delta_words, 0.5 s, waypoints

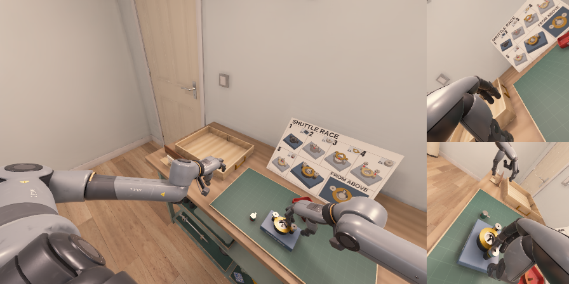R 293 566 294, 1 100 -1, -56 1 83, 30, tips 17 23 123, 26 69 124, 6 70 125, -13 40 67. L 8 515 484, 13 94 32, -64 33 -70, 69, tips 16 -4 124, 27 -89 125, 6 -89 125, -13 -40 67. Camera 1440, 0 57 82, 100 0 0

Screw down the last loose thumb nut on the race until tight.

R right 3 up 1 away 1 ccw 39 tipleft 1 open 1t500500499i500501500m500500500r500500500 L right 2 tipaway 0 open 1t500500500i500500500m500500500r500500500
